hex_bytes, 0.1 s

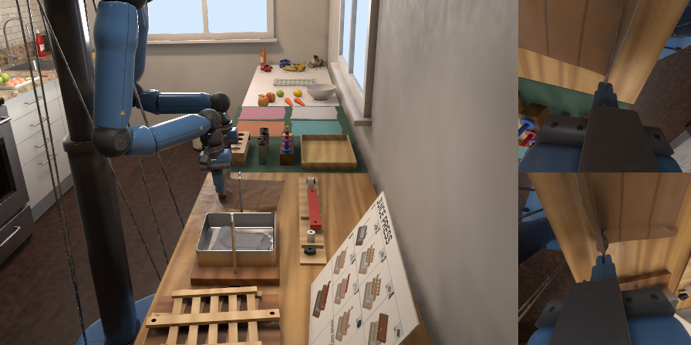R -141 627 1339, 9 100 0, 100 -9 -3, 3. L -129 637 1588, 9 100 0, -99 9 4, 2. Base. Camera 709, -1 40 92, 100 3 0

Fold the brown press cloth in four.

8007D0824800800800F1E7FA827824800800800FFF800800800
